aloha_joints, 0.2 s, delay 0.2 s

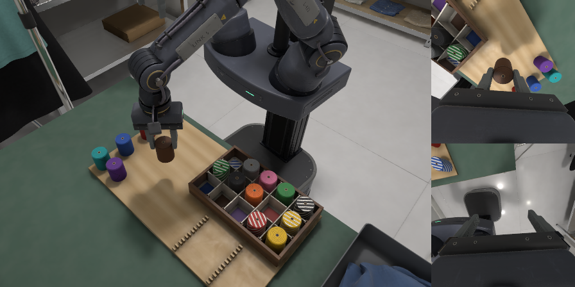R joints -10 -13 -13 121 -24 73 5, 281 -301 261, 0 0 -100, 0 -100 0, 110. L joints -29 47 -26 77 -1 61 60, 551 116 156, 0 0 -100, 76 -65 0, 44. Torso joints 502. Base. Camera 806 611 780, -43 -49 -76, -75 66 -1
[-0.500, 0.829, -0.452, 1.353, -0.016, 1.070, 1.044, 0.40, -0.176, -0.234, -0.221, 2.112, -0.420, 1.272, 0.088, 1.00, 0.502, 0.000, 0.000, 0.000]

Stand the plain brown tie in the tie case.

[-0.375, 0.673, -0.490, 1.519, -0.061, 1.001, 0.877, 0.35, -0.176, -0.234, -0.221, 2.112, -0.421, 1.271, 0.089, 1.00, 0.502, 0.000, 0.000, 0.000]
